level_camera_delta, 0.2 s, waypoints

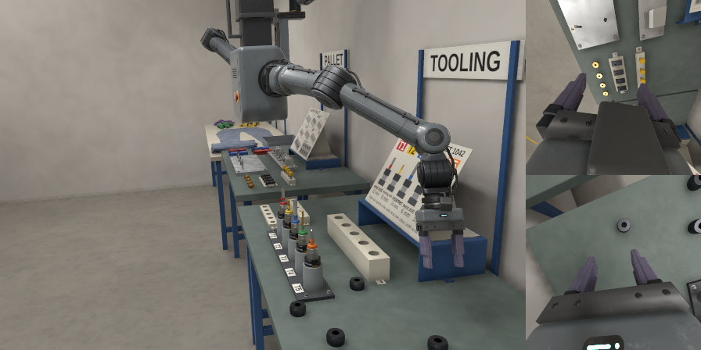R 393 457 891, -1 93 -36, -100 0 0, 61. L -27 281 2279, 0 100 0, 97 0 -25, 94. Base. Camera 1446, -1 25 97, 100 5 0

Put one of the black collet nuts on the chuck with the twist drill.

R484516467489485499500 L500500500 B500500500
